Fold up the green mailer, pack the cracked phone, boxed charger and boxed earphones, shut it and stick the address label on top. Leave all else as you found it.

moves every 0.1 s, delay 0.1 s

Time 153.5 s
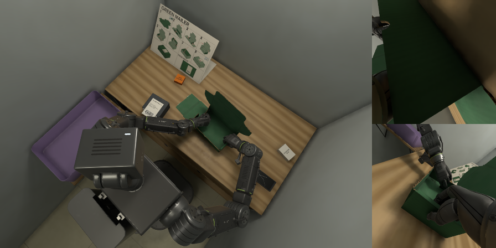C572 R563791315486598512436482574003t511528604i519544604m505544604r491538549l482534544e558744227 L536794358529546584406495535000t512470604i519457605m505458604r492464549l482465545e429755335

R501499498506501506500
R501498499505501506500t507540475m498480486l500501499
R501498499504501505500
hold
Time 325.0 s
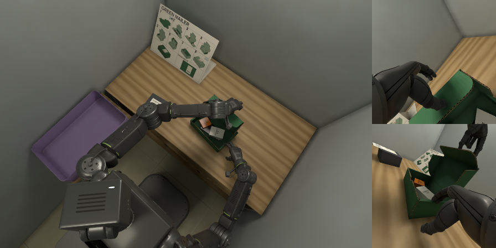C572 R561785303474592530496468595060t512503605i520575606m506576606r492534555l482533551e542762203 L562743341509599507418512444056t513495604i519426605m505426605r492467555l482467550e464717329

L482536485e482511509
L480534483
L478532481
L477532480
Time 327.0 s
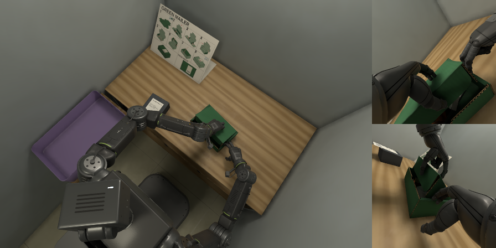C572 R561786302474592529496469595060t512503605i520577605m505575605r492534555l482533551e542762203 L547775327510599507418512444056t513497604i520428605m506428604r492466551l482466546e449733331

Ri499497500 L494516498501500499500t499500500i500499500m500499500r500500501l500500501
L490510496503500496500t499500500i500498500m500497500
L487504494505500494500t499499500i500497500m500497500
L485504493504500494500t499499500i500498500m500498500
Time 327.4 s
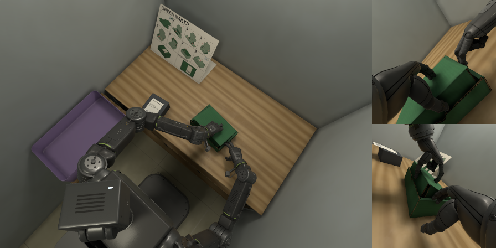C572 R561786302473592529496469595060t512503605i521577605m505575605r492534555l482533551e542762203 L544778326514598510419517445063t513500604i520425605m506424604r492466552l482466547e446736330

Ri498496501m500502501 L485507491t499502500i500495500m500496501l500501501
Rm500503501 L488512491t500502500i500496500r500500502l501501502
L492515493m499499501
L496514496i500500501m499501501
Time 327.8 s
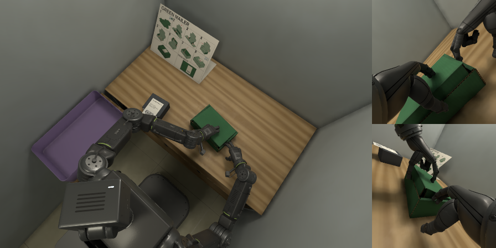C572 R561786302474592529496469595060t512503605i520576605m505575605r492534555l482533551e542762203 L540781323518598512419521445071t512502604i520419605m506417605r492466554l482467549e441739330

L498513498m499503501r500500502l500500501
Ri498496500m501504500 Li500501501l500500501
Ri498495500 L499504500i500502500m500505500
L499502500
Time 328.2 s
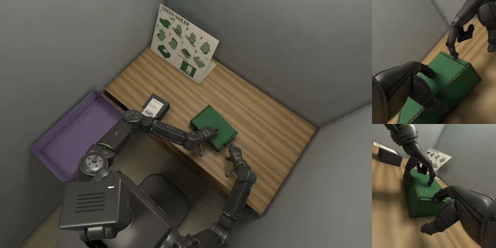C572 R561786302474592529496469595060t512503605i520577605m505575605r492534555l482533551e542762203 L540784323518598512419521445071t513502604i520420605m505417605r492466555l482467550e441741329

Lm500506501
Lm500506501
Rm501505501 Lm500506501
R499500500i497494501 L499498500m500506500
R499493500 L499490500m500507500e502493505
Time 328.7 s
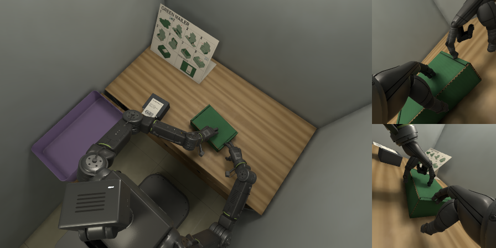C572 R561786302474592529496469595060t512503605i520576605m505575605r492534555l482533551e542762203 L540784323518598512419522445070t513502604i520420605m505418605r492466555l482467550e441741329

R499483502498499499500t500504500i499493500m500496500 L495480501500499500500t500493500i500505500m500505500
R500471504498498498500t500510500i501490500m500489500 L488469502501499499500t500487500i500511500m500506500
R503468509498495496500t500511500i502491500 L474468503503497497500t500486500i500512500m500510500
R507474516498490493500t500510500i501489500m500488500 L457475506505495495500t500487500i500512500m500512500
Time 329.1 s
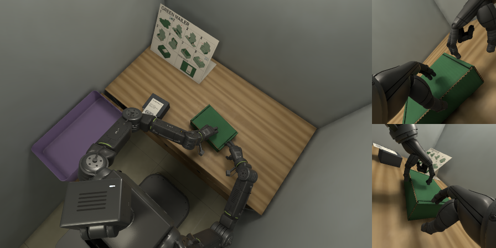C572 R561780303474593527495471595047t512509605i519567606m505569606r492534555l482533551e545760205 L538777324518598513420522444053t513493604i520428605m505426606r492466555l482467550e438738332

R511482523498487490500t500510500i500487500m500487500 L444484508507494494500t500498500i500504500
R512488527497485489500t500510500i500486500m500487500 L437490510508493493500t500495500i500503500m500502499e441497508
R512490528497484488500t500511499i500493499m500491499e519470539 L435493510508493493500t500501500i500502500m500502500e439495505
R513491528497484487500t500511499i500494499m500493499e520465538 L434493510508493493500t500497500i500504500m500503500e437492502
